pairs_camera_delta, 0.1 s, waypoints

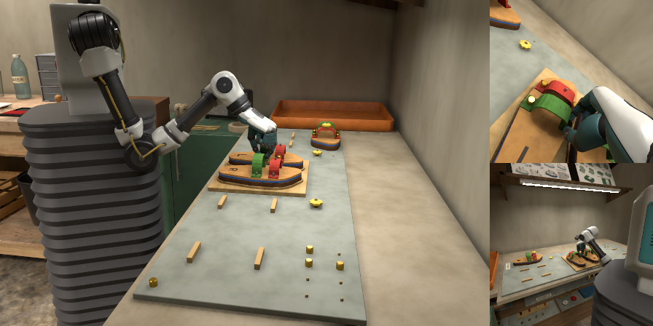R 51 -26 1162, 1 94 33, 98 6 -18, 2, tips 15 36 123, 16 61 124, 7 44 63, -10 43 56, -22 42 51. Base. Camera 429, -1 -94 -33

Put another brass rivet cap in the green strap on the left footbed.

position x=+0 y=-19 z=-6 grip=+6 thumb thumb_x=+0 thumb_y=-5 thumb_z=+0 index index_x=+0 index_y=+3 index_z=+0 middle middle_x=+0 middle_y=+0 middle_z=+1 ring ring_x=+1 ring_y=-1 ring_z=+0 little little_x=+1 little_y=-1 little_z=+1 | base forward=+0 left=+0 turn_left=+0.0
